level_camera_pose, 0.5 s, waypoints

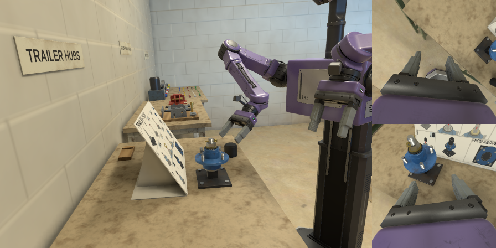R 157 332 974, -68 60 -42, -54 -2 84, 84. L 348 207 614, -35 91 -23, -55 0 84, 63. Base. Camera 461, -2 26 96, 100 7 0
R539583494432560458446498584084 L587552404465591477445500584063 B500500500

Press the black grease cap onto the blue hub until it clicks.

R545592522482593467412500548084
